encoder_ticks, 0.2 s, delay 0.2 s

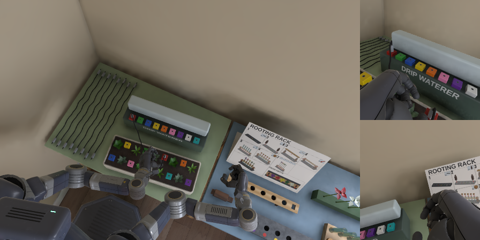R joints 29 57 46 73 25 -112 -11, 518 -459 301, 27 73 -63, 94 -34 -1, 13, tips 18 28 107, 17 67 108, 6 44 74, -10 40 66, -21 39 59. L joints -29 36 -48 78 -29 -92 136, 484 -156 164, 55 -46 -70, -64 -77 1, 15, tips 17 -25 107, 17 -68 108, 6 -43 73, -10 -40 65, -21 -39 58. Torso joints 626. Base. Camera 200 -272 1477, 36 7 -93, 40 -91 8
2372,2692,2569,2876,2330,777,1926,13,18,28,107,17,67,108,6,44,74,-10,40,66,-21,39,59,1719,2459,1504,2940,1722,997,3592,15,17,-25,107,17,-68,108,6,-43,73,-10,-40,65,-21,-39,58,626,0,0,2048

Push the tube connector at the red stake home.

2373,2690,2570,2878,2331,777,1925,13,18,28,107,17,67,108,6,44,74,-10,40,66,-21,39,59,1754,2434,1484,3155,1713,836,3492,17,17,-23,107,17,-67,108,6,-44,75,-10,-40,66,-21,-39,58,627,0,0,2048
